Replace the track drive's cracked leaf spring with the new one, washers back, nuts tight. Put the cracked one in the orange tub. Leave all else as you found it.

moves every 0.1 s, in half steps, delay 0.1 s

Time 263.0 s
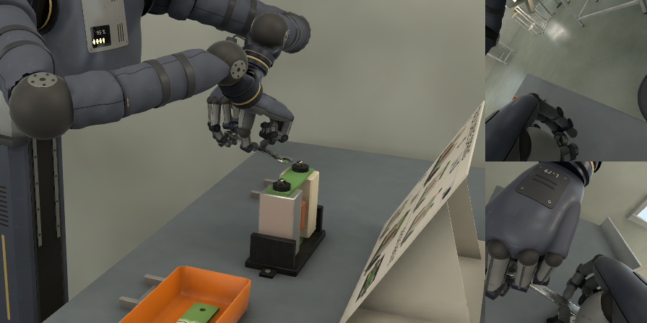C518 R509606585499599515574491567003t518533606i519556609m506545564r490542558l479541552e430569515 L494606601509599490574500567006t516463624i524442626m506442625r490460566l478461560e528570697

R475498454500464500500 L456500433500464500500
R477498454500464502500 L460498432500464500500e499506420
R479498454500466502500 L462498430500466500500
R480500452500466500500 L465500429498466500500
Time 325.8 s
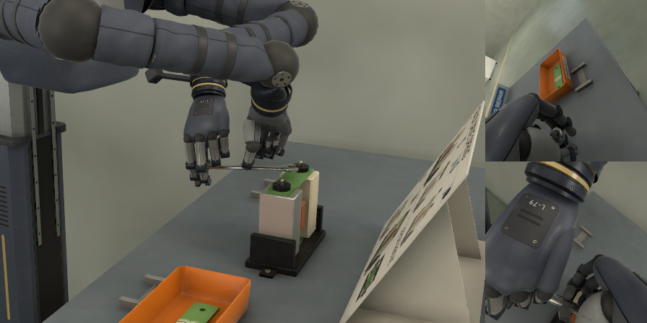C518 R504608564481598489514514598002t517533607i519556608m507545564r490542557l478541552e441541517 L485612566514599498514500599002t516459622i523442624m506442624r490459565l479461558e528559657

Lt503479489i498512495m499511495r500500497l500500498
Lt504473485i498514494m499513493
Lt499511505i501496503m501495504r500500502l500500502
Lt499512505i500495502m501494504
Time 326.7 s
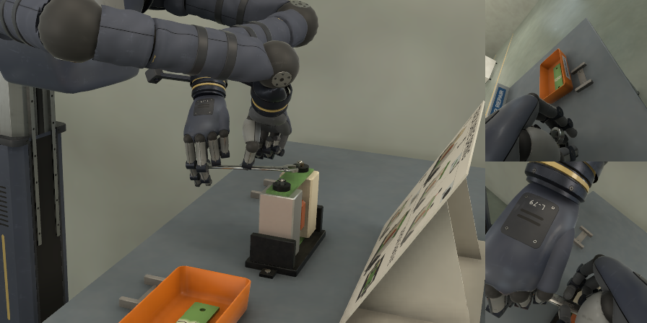C518 R504608564481598489514514598002t517533607i519556608m507545564r490542557l478541552e441541517 L485612566514599498514500599007t515464625i524442625m506442625r490460566l478461559e528559657

R500506500 L498498502
R500512500 L498496502
R500516500 L500496500
R500514502
R500508502
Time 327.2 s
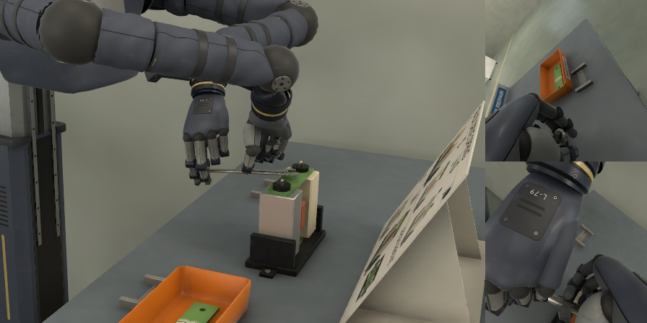C518 R504610563481598489514514598002t517533607i519556608m507545564r490542557l478541552e441543517 L485611566514599498514500599007t515464625i524442625m506442625r490460566l478461559e528558657

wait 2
Rt500502499i500498499
Rt500500499i500499500 Lm500501500
Rt500498500i500502500
Rt500497501i500503500
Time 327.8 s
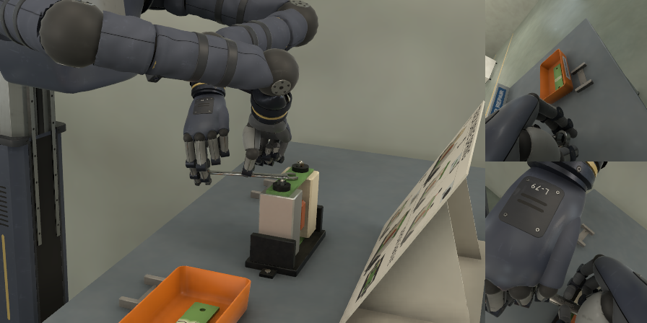C518 R504611564481598489514514598002t517533607i518557608m507545564r490542557l478541552e442543517 L485611566514599498514500599007t515464625i524442625m506442626r490460566l478461559e528558657

Rt500496500i500505500 Lm501501499
Rt500496500i499507500m500499502r500500502l500500502
Rt500499499m500499505l501498503
Rm500500506r501497504l500499502
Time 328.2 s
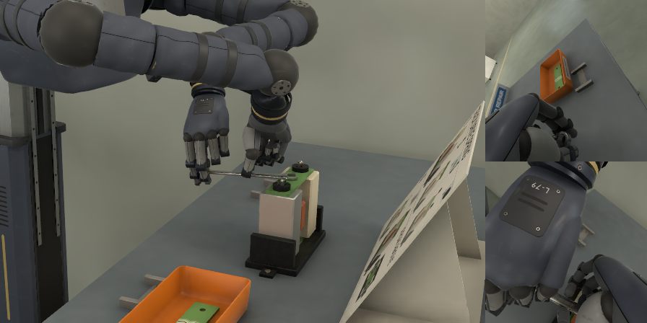C518 R504611564481598489514514598009t517529607i518562608m507544565r490542558l478541553e441543517 L485611566514599498514500599007t515464625i524442625m507442625r490460566l478461559e528558657

Rm500500506r500498504l501498503 Lm499500500
Rm500500505r500498504l501498503
R500500500502500498500r500500502
R502500498511500496500r500500502l500500502
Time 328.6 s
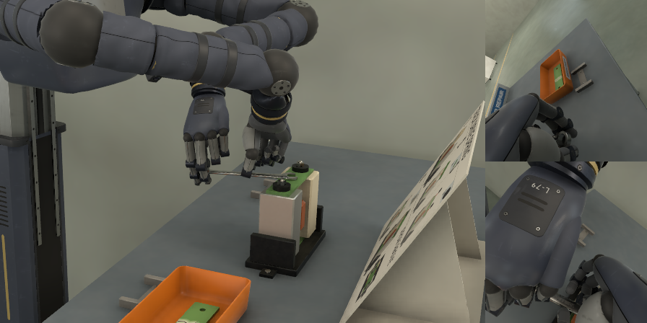C518 R504611564481598489514514598010t517529606i518565608m507544573r490540563l479539557e441543517 L485611566514599498514500599007t515464625i524442625m506442625r490460566l478461559e528558657

R505502497518500494500i500499499
R507502495520500492500r500500502
R507502495523500491500r500501501
R507500497523500491500l500500501
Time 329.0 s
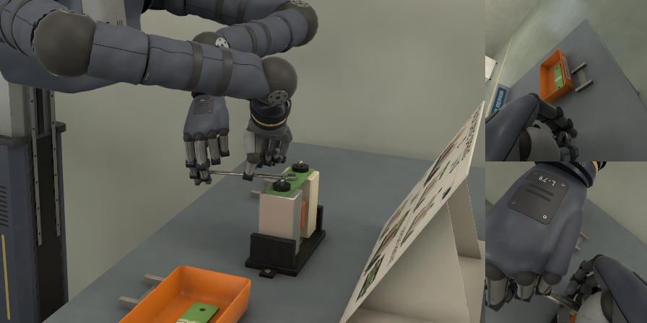C518 R505612564485599500515503599010t517529606i518565608m507544574r490540565l479539559e439547516 L485611566514599498514500599007t515464625i524442625m506442625r490460566l478461559e528558657

R505502497516500493500
hold
hold
hold
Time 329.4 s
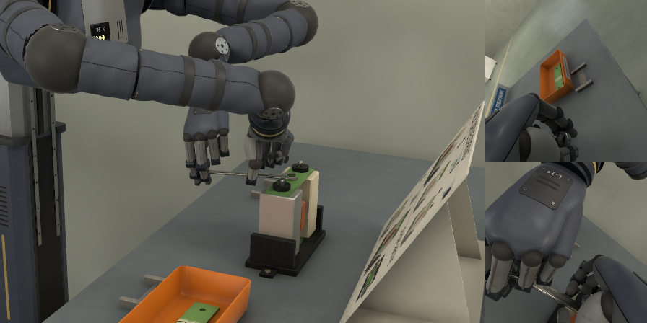C518 R506612563490599511514491599010t517529606i518564607m507544574r490540566l478539560e437552515 L485611566514599498514500599007t515464625i524442625m506442625r490460566l478461559e528558657

hold
L500502500
hold
hold
hold
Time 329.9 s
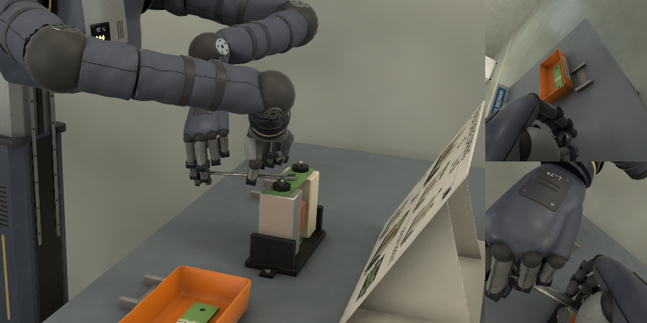C518 R506612563490599511514491599010t517529606i518564607m507544574r490540566l478539560e437552515 L485612566514599498514500599007t515464625i524442625m506442625r490460566l478461559e528559657

Rt500505500i500495500
hold
Ri500495500
Rt500502500i501495500
Ri500499500
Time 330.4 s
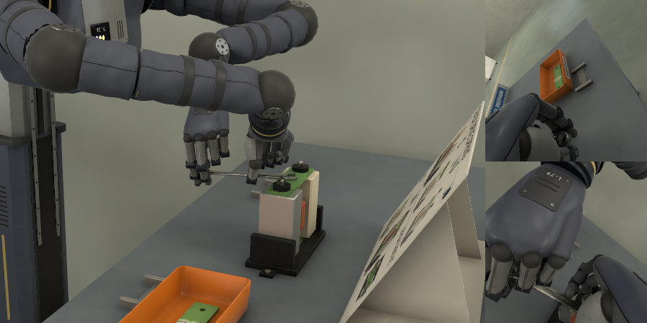C518 R506612563490599511514491599003t517534607i518559608m507544574r490540566l478539560e437552515 L485612566514599498514500599007t515464625i524442625m506442625r490460566l478461559e528559657

Rt500499499i500499499
R500500500t500501498i500497498m500500497r500500497l501501498
hold
Rt501503499i501496499m500500497r500500497l501500497
Rm500500497r500500497l500500498
Rt500503499m500500497r500500497l500500498
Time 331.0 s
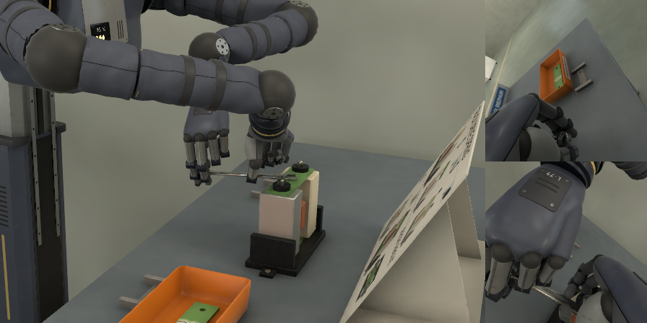C518 R506612563490599511514491599002t518534605i518558607m507544571r490540563l479539557e437552515 L485612566514599498514500599007t515464625i524442625m506442625r490460566l478461559e528559657

Ri500496499m500500497r500500497l500500498
Ri500496498m500500497l500501498
R498494502t500503499m500500497r500501498l500501498 L498494500
R496484501e498488498 L496482499
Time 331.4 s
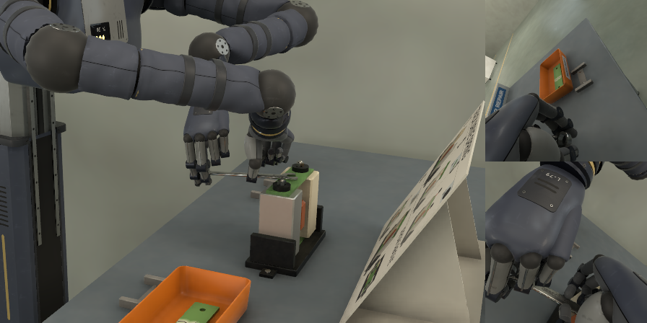C518 R506612563490599511514491599002t518534606i518558608m507544567r490540559l479540555e437552515 L485612566514599498514500599007t515464625i524442625m506442625r490460566l478461559e528559657

R490476500e490480492 L488474499
R480474498m500501499r499501499l500501499 L480474500
R474478486 L474480488
R470486469 L470486469
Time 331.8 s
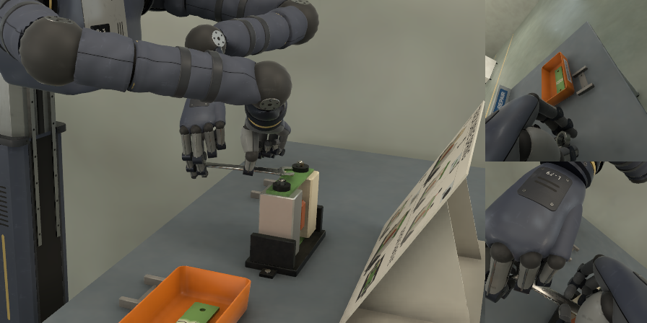C518 R504608563490599511515491599002t518534606i518557608m507544565r490541558l478541553e434549513 L482607566514599498514500599007t515464625i524442625m506442625r490460566l478461559e528557656

R468496458 L469496456
R468498452 L468498452
R477498458 L476500460e479496458
R490502471 L490504471
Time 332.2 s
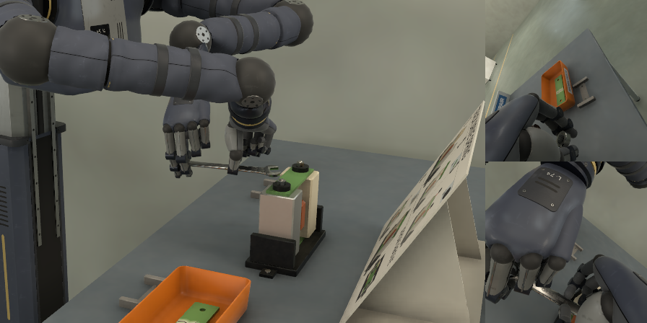C518 R497606555490599511515491598002t518534606i518557608m507545564r490542558l478541553e427548509 L476606558514599498514500599007t515464625i524442625m506442625r490460566l478461559e524557646

R501508486 L502508484
R507514495 L505514495
R508512500 L506512499
R506506501 L506506501
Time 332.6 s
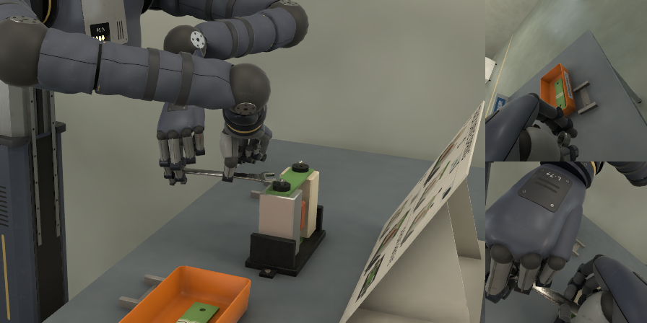C518 R497607551490599511514491598002t518534606i518557607m507545564r490542558l478541553e425549509 L475607553514599498514500599007t515464625i524442625m506442625r490460566l478461559e522557642

R504504501 L506504501
R504506501 L503506503
R504508501 L503506503
R503506503 L503504503
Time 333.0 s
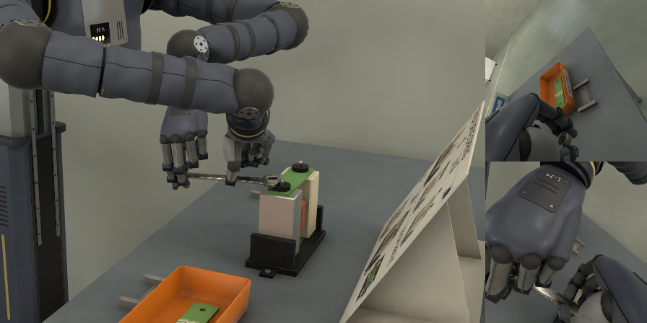C518 R498609551490599511514491599002t518534607i519557607m507545564r490542558l478541553e427550509 L476609554514599498514500599007t515464625i524442625m506442625r490460566l478461559e522558643

R503504503 L504502501t500499499
R504504499 L503500497
L505498497
R503502503 L504498501
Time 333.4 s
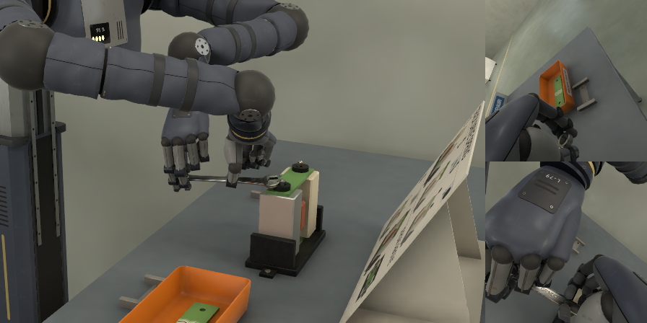C518 R498609551490599511515491599002t518534606i519556607m507545564r490542558l478541553e427550510 L477610554514599498514500599008t515465624i524442625m506442625r490460566l478461559e522558643

R505502505 L503498503
R506502501 L504498501t500498500
L504498499t500497500
R504502501
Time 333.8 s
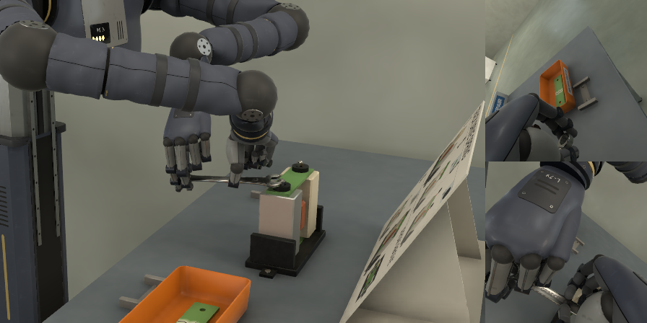C518 R499609551490599511515491598002t518534607i519556606m507545564r490542558l478541553e428550510 L478610554514599498514500599009t515466624i524442626m506442625r490460566l478461559e522558644

R503502503 L502498500t500497499m501500500
hold
Rt500505498i500498501 Lt500496499
Lt500496499
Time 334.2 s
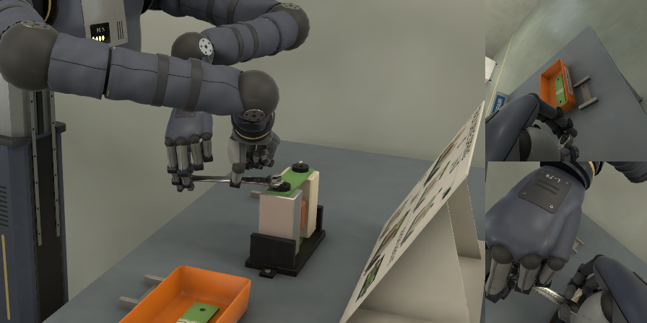C518 R499609551490599511515491598002t518533607i519556606m507545564r490542558l478541553e428550510 L478610554514599498514500599009t515465625i524442626m507442625r490460566l478461559e523558644

hold
L498500500
R498502500 L494498501m499501500
L492498500
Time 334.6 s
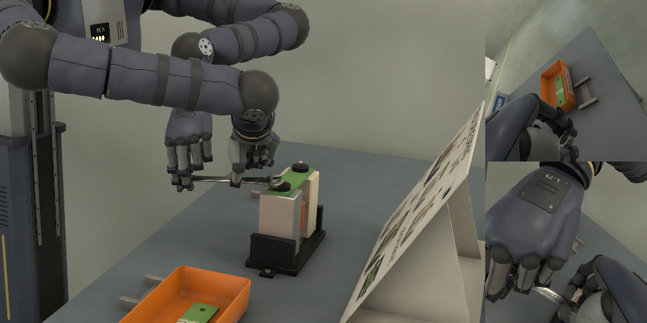C518 R499609551490599511515491598002t518533607i519556607m507545564r490542558l478541553e428550510 L478610554514599498514500599009t515465625i524442626m507441625r490460566l478461559e523558644

Lt500496499
Lt501496499
Lm500503499
Lt501496499
R496500501e496494499 L494496501
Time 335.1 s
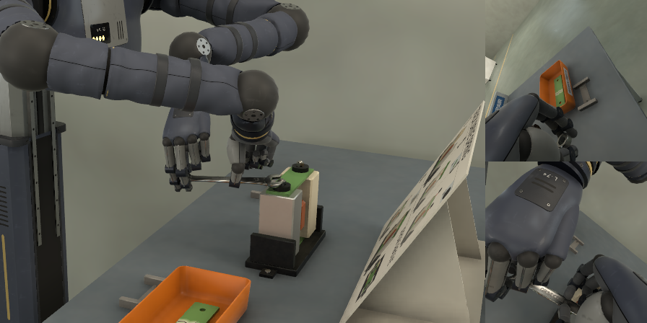C518 R499609551490599511515491598002t518534607i519556608m507545564r490542558l478541553e428550510 L477610554514599498514500599008t514464624i524442625m506441626r490460566l478461559e522558644

R487492501e489490495 L486490499
R483488502e485490493 L482486500t502496499m500504498
R480486506e483494492 L482484506
R494488517e497492497 L494486519
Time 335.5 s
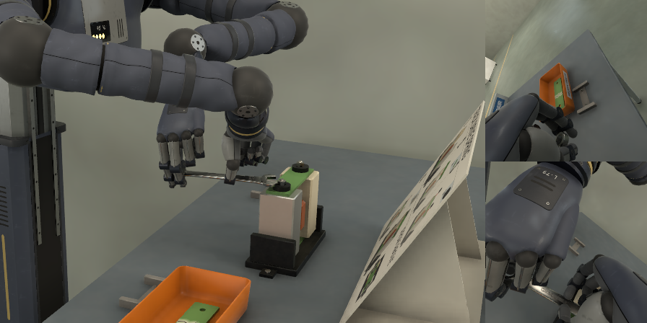C518 R497608551490599511514491599002t518534607i518557608m507545564r490542558l478541553e426549509 L474608554514599498515500599004t515462624i524442625m506443625r490460566l478461559e522557642

R515494536 L515494536t500501500
R528498551 L530500550t499503501m500499500
R533498554 L535500553
R532502542 L532504542m500498501e522492548
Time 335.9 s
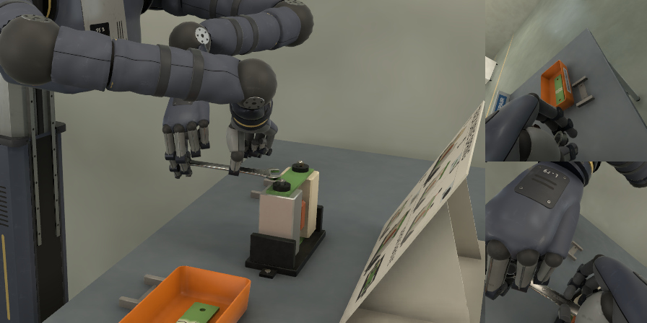C518 R500606559490599511514491599002t518534607i518557608m507545564r490542558l478541553e429548510 L478606562514599498514500599005t515463624i524442625m506444625r490460566l478461559e525557648

R530506521 L530508521t500501500e515492534
R523506505 L523508505e508498520
R513504499 L512504501e502502509
hold
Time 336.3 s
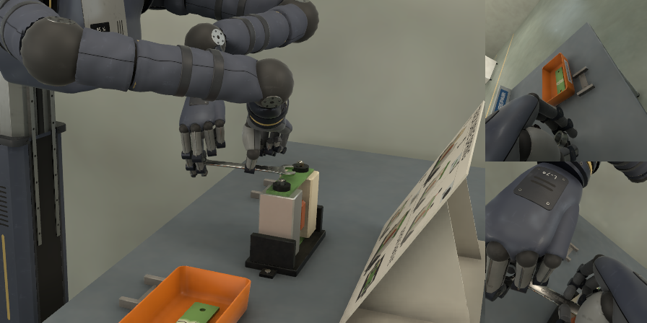C518 R505608563490599511514491599002t517534607i518557608m507545564r490542558l478541553e436549514 L483608566514599498514500599007t515464624i524442625m506442625r490460566l478461559e528556656

hold
R498500502
L500500500
hold
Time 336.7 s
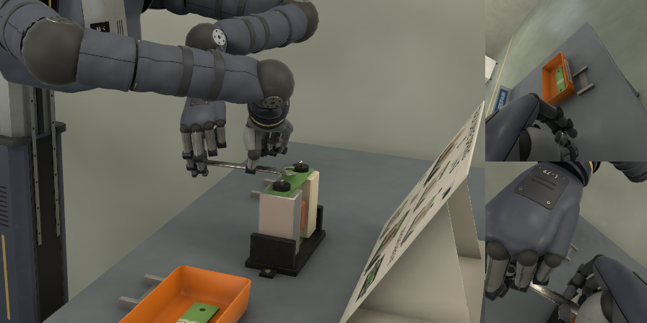C518 R505608563490599511514491599002t517534607i518557608m507545564r490542558l478541553e436549514 L483608566514599498514500599007t515464624i524442625m506442626r490460566l478461559e528556656

R504504499 L506504501
R508506502 L508508502
R508508502 L506510501
R504508501 L502508500
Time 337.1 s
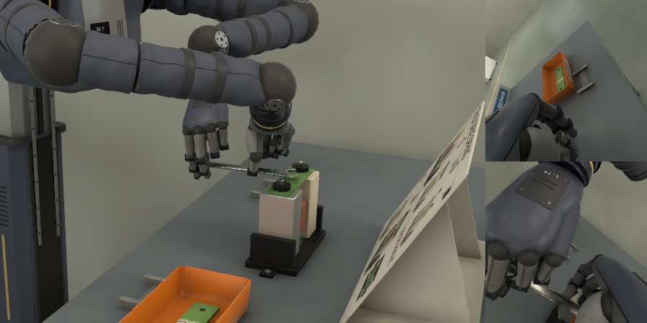C518 R507609563490599511514491599002t517534607i518557608m507545564r490542558l478541553e437550514 L485609566514599498515500599007t515464624i524442625m506442626r490460566l478461559e528557657

R500508500 L500508500
R500510500 L500510500
R500510500 L500510500
R500508500 L500508500
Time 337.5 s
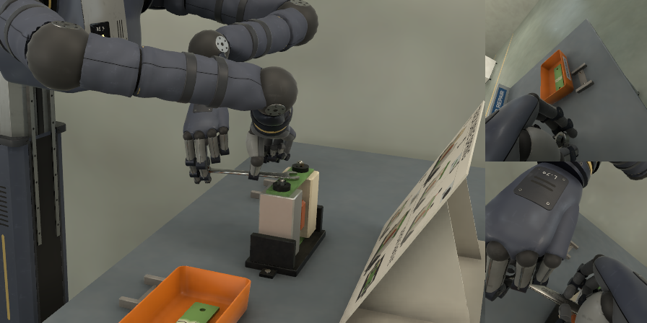C518 R507611563490599511514491599002t518534606i518558609m507545564r490542558l478541553e437551515 L485611566514599498514500599007t515464624i524442625m506442626r490460566l478461559e528558657

Lm500501499
hold
Ri501495497
hold
R500504502t501503499i501496498
Rt500501500i500499500
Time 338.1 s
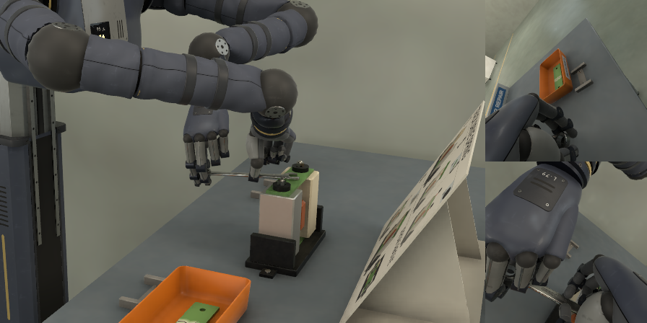C518 R507611563490599511514491599002t518535606i518558609m507545564r490542558l478541553e437551515 L485612566514599498514500599007t515464624i524442625m506442625r490460566l478461559e528559657

Rt500499500i500501500 Lm500502499
Rt500498500i500503500
Rt500496500i500504500
Rt500495500i499504500 Lm500501500
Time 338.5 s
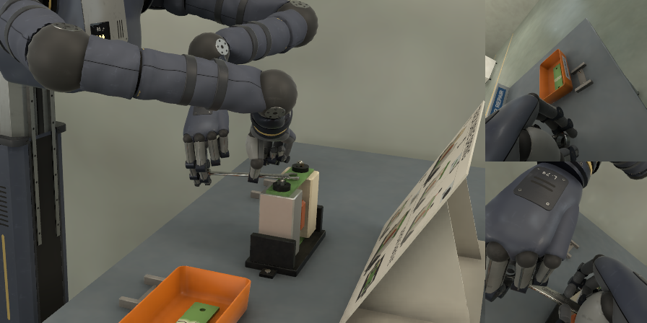C518 R507612564490599511514491599004t518533606i518560609m507545564r490542558l478541553e437551515 L485612566514599498514500599007t515465624i524442625m506442625r490460566l478461559e528559657

R500498500t500495500i499506499m500499504r500498503l501498502
Rt500498500i500504499m500500506r501497504l500498503
Ri500502499m500500506r500499506l500499502
Rm499500505l500500502 Lm500499500
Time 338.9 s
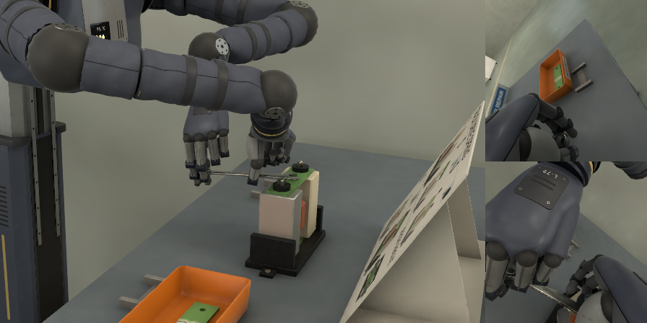C518 R507612564490599511514491599012t518528606i518566608m507544569r490539561l478539555e437552515 L485612566514599498514500599007t515465624i524442625m506443625r490460566l478461559e528559657

Rm499499504r500501503
R498500500r500500502l501500502
R494500501t500500501i500499500r500500502
Rl500500502
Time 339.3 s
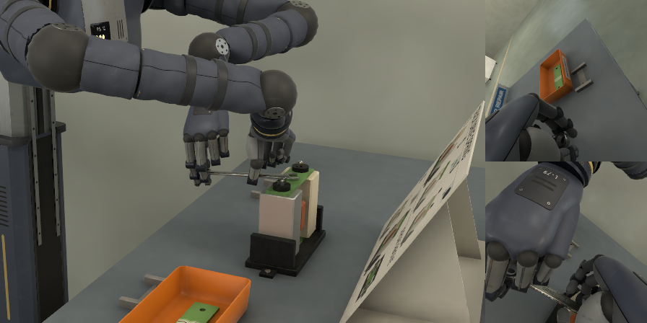C518 R507612563490599511514491599011t518528606i518566608m506543574r490540565l479540557e437552515 L485612566514599498514500599008t515465624i524442625m506442625r490460566l478461559e528559657

Rl500500502
hold
hold
R504500501
R508500502
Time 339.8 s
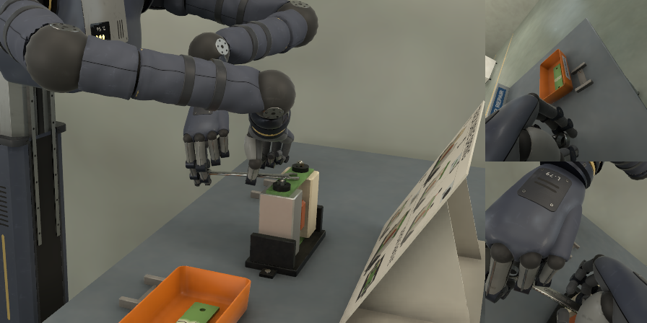C518 R506612564490599511514491599011t518528607i518565608m506543574r490540566l478540559e437552515 L485612566514599498514500599008t515465624i524442625m506442625r490460566l478461559e528559657

hold
hold
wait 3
Rt500505500i501495500
hold
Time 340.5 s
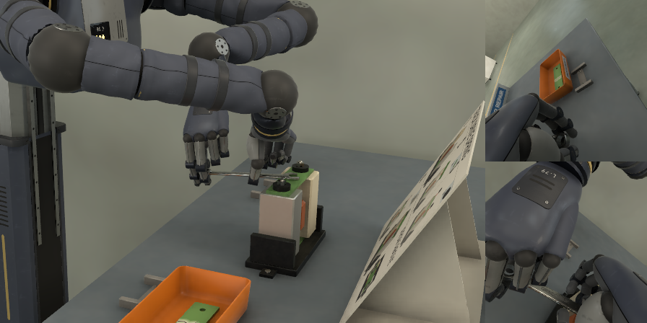C518 R507612564490599511514491599011t518528607i518565608m506543574r490540566l478540559e438552515 L485612566514599498514500599008t515465624i524442625m506441625r490460566l478461559e528559657

Ri501495500
Ri500495500
Rt500502499i500495500
Rt500498499i500499499 Lm500501500
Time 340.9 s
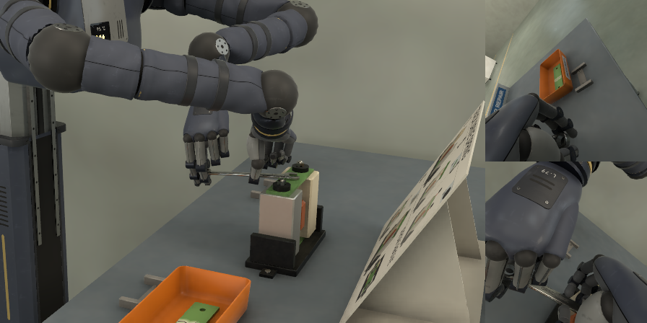C518 R507612564490599511514491599003t518533607i519559608m506543574r490540566l478540559e438552515 L485612566514599498514500599008t515465624i524442625m506441625r490460566l478461559e528559657

Rt500501498i500498498m500500499r500500499l500500499
Rt500502498i500497498m501500497r500500497l501500497
Rt500503499i500496499
Ri501496499m500500497r500500497l501500498
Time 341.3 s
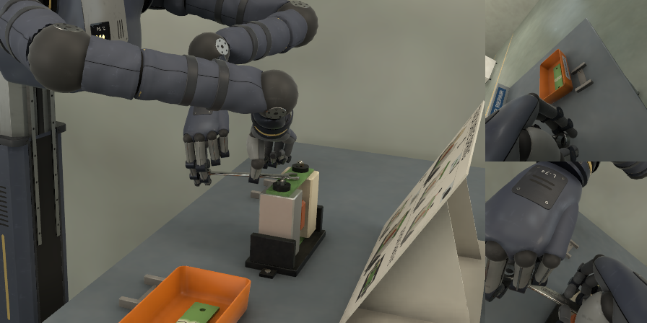C518 R507612564490599511514491599002t518533605i518558607m506543572r490540565l479540558e438552515 L485612566514599498514500599008t515465624i524442625m506442625r490460566l478461559e528559657

Rt500503499m500500497r500500497l500500498
Ri501496498m500500497l500500498
Rm500500497r500500497l500500498
L502498500
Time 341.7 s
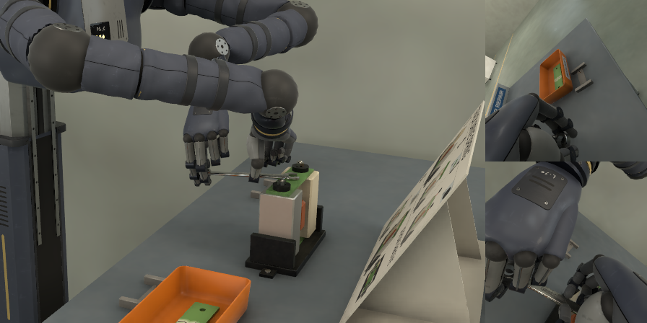C518 R507612564490599511514491599001t518534606i519558608m507543568r490540561l479540555e438552515 L485612566514599498514500599008t515465624i524442625m506442626r490460566l478461559e528559657

R496500499m500501498r500501498l500501498 L506496501m500501499
R494494501 L504490501
R490484500 L496482499m500502499
R484476498t500502499m500500499r500501499e490484492 L486476497m500501500
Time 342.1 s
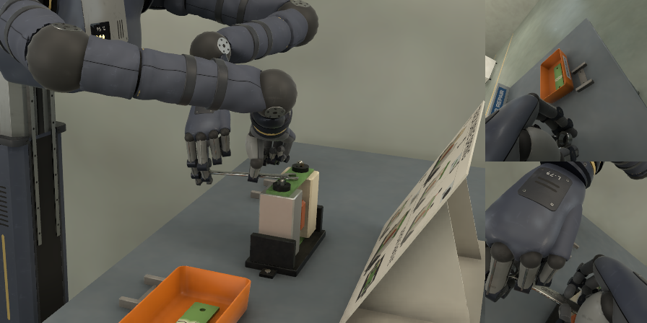C518 R507611564490599511514491599002t518534606i519558608m507544566r490541559l478541553e437551515 L485611566514599498514500599008t515465624i524442626m506442625r490460566l478461559e528558658

R478474497e484482488 L478476497m500500501
R474480488e475484484 L472480488m500499501
R472488471e469492483 L470490471
R471492457e463494482 L469494456
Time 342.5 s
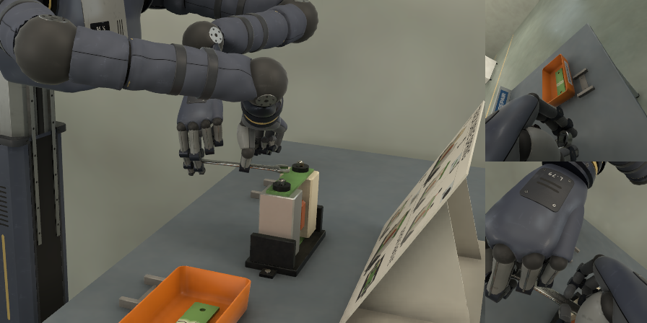C518 R502607563490599511514491599002t518534606i519558608m507544565r490541558l478541552e433548512 L481606565514599498515500599007t515465624i524442626m506443625r490460566l478461559e527556654

R468496452e463496484 L468496452e477494448
R474500459r500501499 L476500460
R490502471t500501499m500500501r500501500 L490504471
R502510484l500500501 L501510486
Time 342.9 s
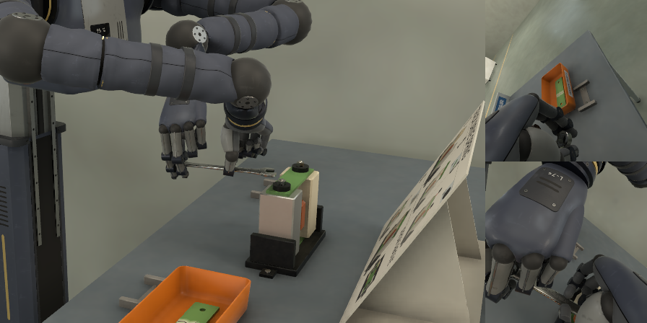C518 R496606553491599511515490598002t518534606i519558608m507544565r490542558l478541552e425547509 L475605555514599498514500599007t515465624i524442625m506442626r490460566l478461559e523555644

R508512493t500502499 L507510495
R508512500m500500499 L506512499
R506508501l500500499 L504510501
R502504500 L502506500
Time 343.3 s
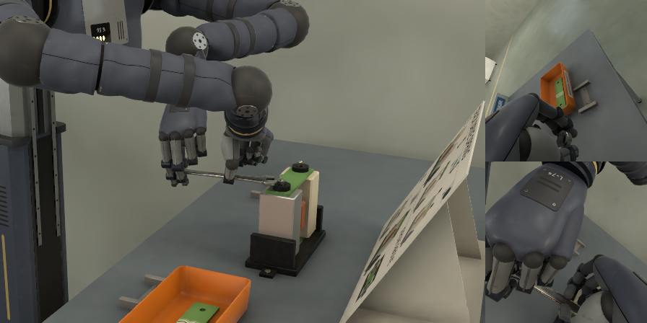C518 R497608551490599511514491599002t518534606i519558608m507544565r490542558l478541553e426549509 L476608554514599498514500599007t515464624i524442625m506442626r490460566l478461559e522557642

Rr499500499
hold
hold
R502502502 L502500500
L502502500
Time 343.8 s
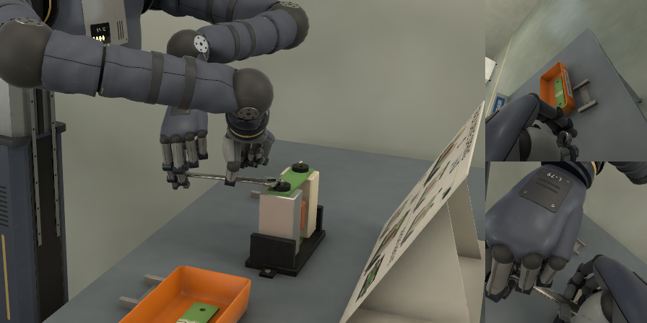C518 R497609551490599511514491599002t518534606i519558608m507544565r489542557l478541552e426549509 L476609554514599498514500599007t515465624i524442625m506442626r490460566l478461559e522557643

R502504502 L502504500
R502506502
R502504502 L502502500
R504502501 L504500501
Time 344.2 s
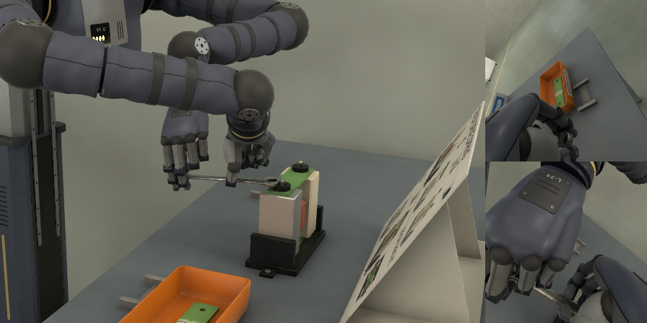C518 R498609551490599511514491599002t518534606i519557608m507544565r489542557l478541552e427550509 L477609554514599498514500599008t515465625i524442625m506442626r490460566l478461559e522558643

hold
R504502501 L504498499t499498500
R503502503 L504498501
R505502503 L503498503
